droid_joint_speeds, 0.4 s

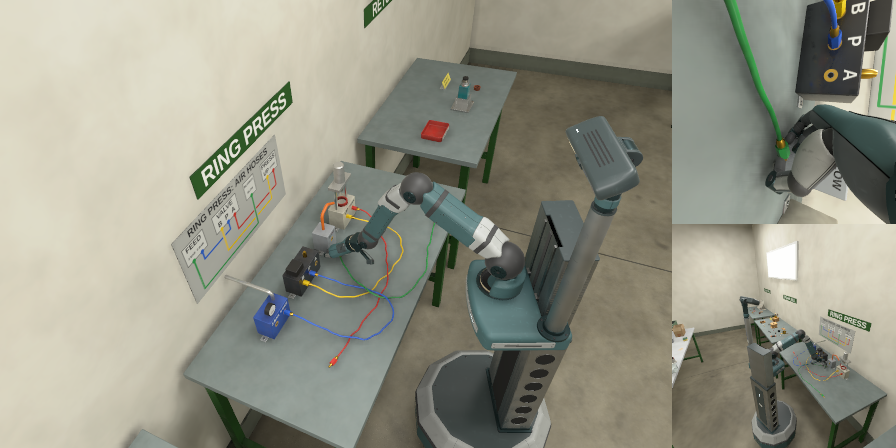R joints 31 55 101 -26 -60, 596 -343 2, 9 -66 -74, 97 23 -9, 15, tips 17 26 106, 17 68 107, 6 44 74. Torso joints 661. Base. Camera 453 1008 1473, 7 -71 -70, -100 -4 -7

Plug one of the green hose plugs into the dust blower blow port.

[0.00, 0.00, 0.00, 0.00, 0.00, 0.93, 0.001, 0.013, 0.000, 0.001, -0.016, 0.000, 0.000, 0.000, 0.000, 0.000, 0.000, 0.000, 0.000]
